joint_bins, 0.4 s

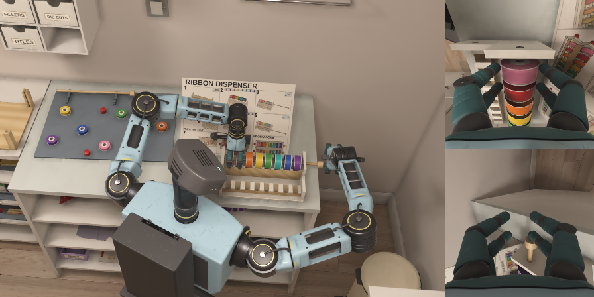R joints 110 53 -116 88 -84 44 10, 642 -252 102, 54 25 -81, -73 -34 -59, 29, tips 19 -23 131, 19 23 131, -19 23 131, -19 -22 131. L joints 108 24 -106 91 -73 81 89, 481 61 92, 0 0 -100, 91 42 0, 60, tips 19 38 131, 19 -38 131, -19 -38 131, -19 38 131. Torso joints 569. Base. Camera -566 -425 1544, 57 29 -77, 48 -88 2

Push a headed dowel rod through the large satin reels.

130 127 126 134 122 128 138 68 128 128 128 128 128 128 128 128 128 128 128 128 128 128 128 128 128 128 128 137 128 128 128 128 128 128 128 128 128 128 128 128 128 128 128 128
